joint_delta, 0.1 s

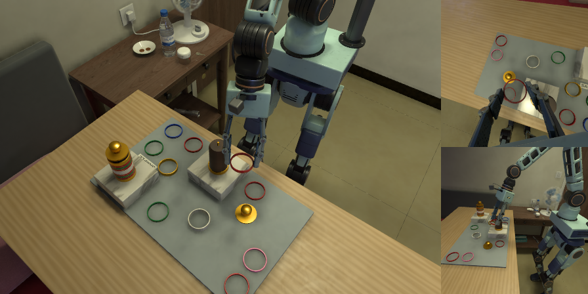R joints 14 20 21 112 0 29 -20, 558 63 182, 33 14 -93, 40 -92 0, 58. Torso joints 426. Base. Camera 1002 274 830, -53 -33 -78, -53 85 0

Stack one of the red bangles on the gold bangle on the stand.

R519464473516509517531496
